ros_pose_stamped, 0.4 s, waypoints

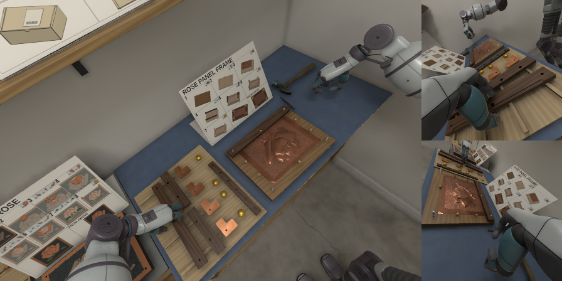R 681 -346 904, 0 0 -100, 53 85 1, 11, tips 24 36 133, 26 81 135, 8 54 93. L 592 499 852, 1 -4 -100, -12 99 -4, 46, tips 21 -25 153, 30 -92 155, 6 -91 155. Base. Camera 341 328 1607, 52 -16 -84, -52 -84 -16
right_pose: {position: {x: 0.6811, y: -0.3462, z: 0.9044}, orientation: {x: 0.274, y: 0.962, z: 0.003, w: 0.001}}
right_gripper: {position: 0.0113}
right_thumb: {thumb_x: 0.0240, thumb_y: 0.0358, thumb_z: 0.1332}
right_index: {index_x: 0.0259, index_y: 0.0809, index_z: 0.1351}
right_middle: {middle_x: 0.0085, middle_y: 0.0540, middle_z: 0.0930}
left_pose: {position: {x: 0.5918, y: 0.4995, z: 0.8520}, orientation: {x: -0.059, y: 0.998, z: -0.021, w: 0.004}}
left_gripper: {position: 0.0464}
left_thumb: {thumb_x: 0.0211, thumb_y: -0.0248, thumb_z: 0.1533}
left_index: {index_x: 0.0300, index_y: -0.0921, index_z: 0.1551}
left_middle: {middle_x: 0.0059, middle_y: -0.0912, middle_z: 0.1549}
base: {forward: 0.0000, left: 0.0000, turn_left: 0.000}

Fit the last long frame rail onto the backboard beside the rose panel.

right_pose: {position: {x: 0.6815, y: -0.3455, z: 0.9049}, orientation: {x: 0.274, y: 0.962, z: 0.002, w: 0.002}}
right_gripper: {position: 0.0114}
right_thumb: {thumb_x: 0.0237, thumb_y: 0.0354, thumb_z: 0.1335}
right_index: {index_x: 0.0257, index_y: 0.0809, index_z: 0.1351}
right_middle: {middle_x: 0.0085, middle_y: 0.0541, middle_z: 0.0931}
left_pose: {position: {x: 0.5933, y: 0.4954, z: 0.8553}, orientation: {x: -0.048, y: 0.999, z: -0.016, w: 0.002}}
left_gripper: {position: 0.0438}
left_thumb: {thumb_x: 0.0213, thumb_y: -0.0252, thumb_z: 0.1532}
left_index: {index_x: 0.0290, index_y: -0.0881, index_z: 0.1541}
left_middle: {middle_x: 0.0059, middle_y: -0.0904, middle_z: 0.1555}
base: {forward: -0.0002, left: -0.0001, turn_left: 0.000}
